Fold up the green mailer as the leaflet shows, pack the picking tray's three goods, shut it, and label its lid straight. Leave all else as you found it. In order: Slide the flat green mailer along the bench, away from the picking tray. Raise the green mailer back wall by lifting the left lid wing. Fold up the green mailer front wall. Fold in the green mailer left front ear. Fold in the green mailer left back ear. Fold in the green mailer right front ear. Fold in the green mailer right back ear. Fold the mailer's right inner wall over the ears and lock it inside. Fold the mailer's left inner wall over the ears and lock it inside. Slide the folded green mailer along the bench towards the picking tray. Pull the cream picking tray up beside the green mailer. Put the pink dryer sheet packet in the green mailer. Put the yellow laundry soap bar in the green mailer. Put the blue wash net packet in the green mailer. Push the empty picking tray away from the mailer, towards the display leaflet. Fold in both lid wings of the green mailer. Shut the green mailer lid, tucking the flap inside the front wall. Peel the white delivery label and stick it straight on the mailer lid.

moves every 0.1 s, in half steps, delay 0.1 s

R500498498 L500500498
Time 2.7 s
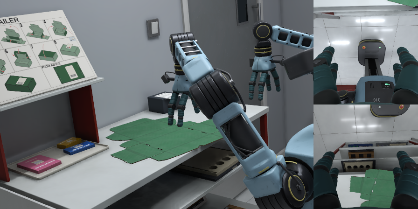C515 R587596628501600500433500426112t519434631i519566631m481566631r481434631e656571613 L515593567500600500567500574112t519566631i519434631m481434631r481566631e528560495

R500496498 L500496498
R500486498e498488500 L500486498e500488502
R502472498e500474500 L502472496e500474500
R502458496e500458500 L502458496e500458500
R502446496e498450500 L502446496e500452502
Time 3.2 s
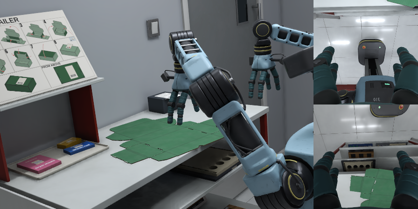C515 R587593628501600500433500426112t519434631i519566631m481566631r481434631e656567613 L515590567500600500567500574112t519566631i519434631m481434631r481566631e528557495

R500438496e494446498 L500438498e500450506
R500440498e494446500 L500442498e500450506
R500442498e496448500 L500444498e500450504
R500446498e498448500 L502446498e500450502
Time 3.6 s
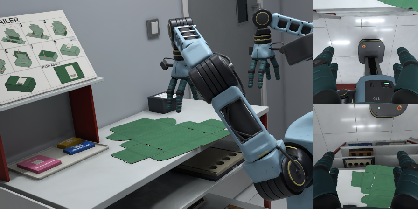C515 R587583628501600500433500426112t519434631i519566631m481566631r481434631e655558613 L514580567500600500567500574112t519566631i519434631m481434631r481566631e528547495

R502446498e498448500 L502446498e500450502
R502450496e500450500 L500450496e498450500
R502450496e500450500 L500452496e498450500
R500450496e498450500 L500450496e498450500
